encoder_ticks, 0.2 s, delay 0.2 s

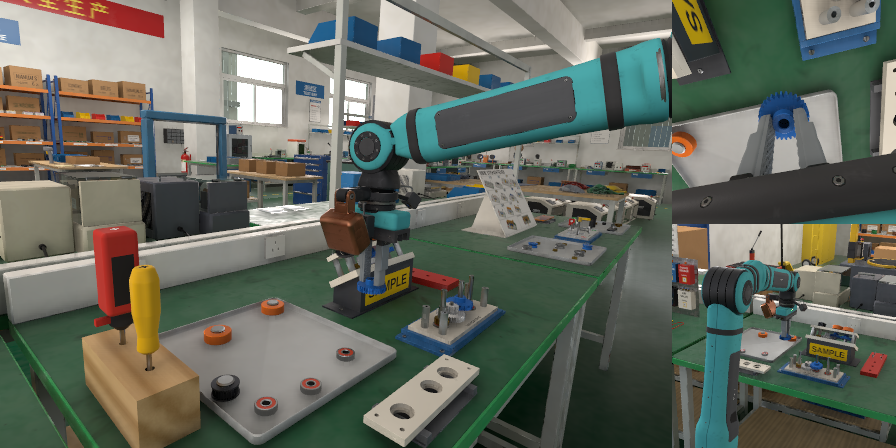R joints 13 4 99 0 76 -83, 683 -141 117, 0 1 -100, -94 35 0, 21. Camera 500 513 340, 36 -91 -19, -93 -37 4
2195,2099,3176,2053,2915,1106,21

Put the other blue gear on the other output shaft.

2300,2049,3203,2049,2940,1001,0
